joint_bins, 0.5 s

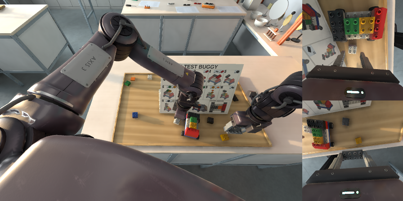R joints 113 48 -126 111 -68 8 130, 447 -231 170, 0 1 -100, 34 -94 -1, 63. L joints 97 6 -124 88 -56 8 -96, 457 9 72, 0 0 -100, -100 -2 0, 48. Torso joints 883. Base. Head 24 56. Camera 122 27 682, 51 23 -83, 40 -92 0

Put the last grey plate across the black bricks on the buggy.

128 128 128 128 128 128 128 117 120 125 124 121 132 124 126 111 128 128 128 128 128 128
